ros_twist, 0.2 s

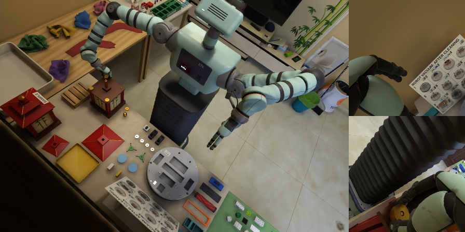R 227 -479 193, 0 0 -100, -38 92 0, 17, tips 12 23 105, 20 54 105, 5 53 105. L 365 292 640, 1 0 -100, -100 -1 -1, 81, tips 13 10 103, 18 -89 104, 3 -90 105. Base. Camera 816 234 1320, -51 -15 -85, -59 77 22

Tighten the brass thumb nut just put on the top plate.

right_twist: {linear: {x: 0.007, y: 0.000, z: -0.005}, angular: {x: 0.00, y: 0.00, z: -1.81}}
right_gripper: {position: 0.003}
right_thumb: {thumb_x: 0.000, thumb_y: 0.000, thumb_z: 0.000}
right_index: {index_x: 0.000, index_y: 0.000, index_z: 0.000}
right_middle: {middle_x: 0.000, middle_y: 0.000, middle_z: 0.000}
left_twist: {linear: {x: 0.002, y: -0.001, z: 0.000}, angular: {x: 0.00, y: 0.00, z: 0.00}}
left_gripper: {position: 0.081}
left_thumb: {thumb_x: 0.000, thumb_y: 0.000, thumb_z: 0.000}
left_index: {index_x: 0.000, index_y: 0.000, index_z: 0.000}
left_middle: {middle_x: 0.000, middle_y: 0.000, middle_z: 0.000}
cmd_vel: {linear: {x: 0.000, y: 0.000}, angular: {z: 0.00}}
